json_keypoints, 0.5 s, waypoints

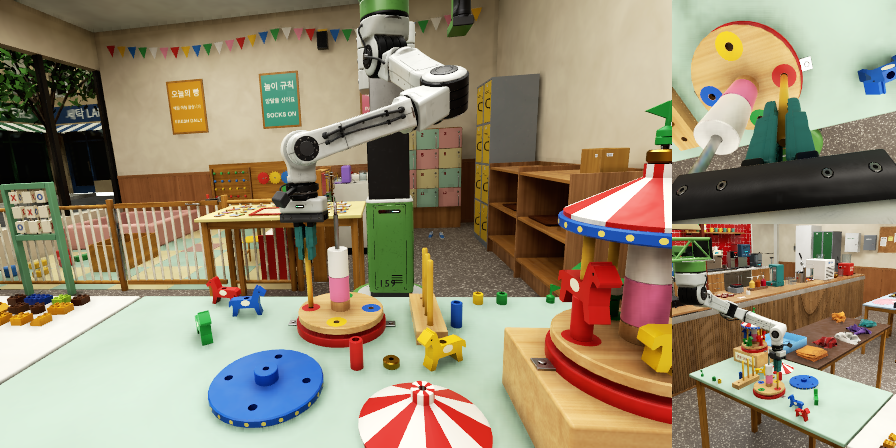R 733 -177 168, 0 0 -100, -9 -100 0, 11. Base. Camera 1475 7 382, -97 -15 -20, -15 99 -5
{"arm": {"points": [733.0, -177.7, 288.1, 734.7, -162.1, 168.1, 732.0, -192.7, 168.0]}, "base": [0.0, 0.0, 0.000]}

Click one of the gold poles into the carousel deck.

{"arm": {"points": [733.6, -177.4, 280.4, 734.8, -166.8, 160.4, 733.0, -187.2, 160.4]}}
